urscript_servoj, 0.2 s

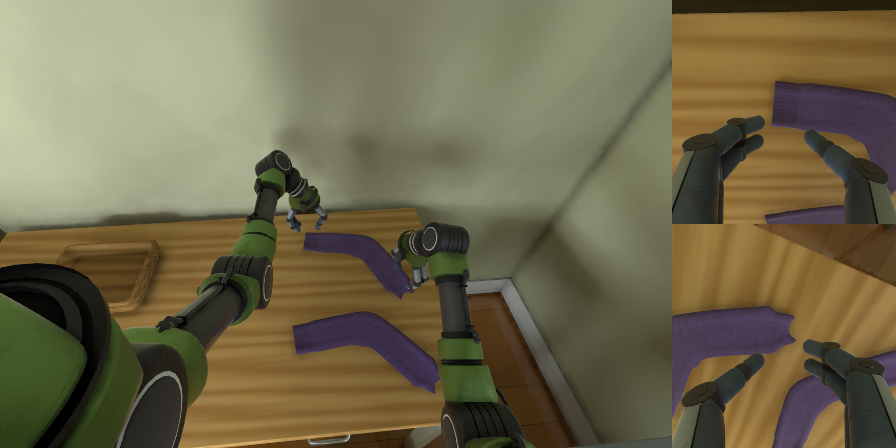R joints -21 26 84 20 -74 150, 631 24 839, 1 0 -100, -63 -78 -1, 42, tips 0 -30 146, 12 29 147, -12 29 146. L joints 19 43 55 41 -96 96, 704 353 838, 1 -2 -100, 33 -94 2, 43, tips 0 31 145, 12 -29 146, -12 -30 147. Torso joints 560. Base. Head 21 47. Camera 113 31 1566, 63 24 -73, 36 -93 0
servoj([-0.3587, 0.4537, 1.4705, 0.3438, -1.2964, 2.6203]) # right
rq_move(170) # right
set_thumb([0.000, -0.030, 0.146]) # right
set_index([0.012, 0.029, 0.147]) # right
set_middle([-0.012, 0.029, 0.146]) # right
servoj([0.3257, 0.7464, 0.9679, 0.7210, -1.6675, 1.6694]) # left
rq_move(168) # left
set_thumb([0.000, 0.031, 0.145]) # left
set_index([0.012, -0.029, 0.146]) # left
set_middle([-0.012, -0.030, 0.147]) # left
set_torso([0.560])
set_base([0.000, 0.000, 0.0000])
set_head([0.3645, 0.8185])

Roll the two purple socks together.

servoj([-0.3596, 0.4512, 1.4762, 0.3424, -1.2979, 2.6215]) # right
rq_move(169) # right
servoj([0.3265, 0.7422, 0.9773, 0.7223, -1.6707, 1.6714]) # left
set_index([0.012, -0.030, 0.146]) # left
set_base([0.010, 0.003, -0.0091])
set_head([0.3645, 0.8213])
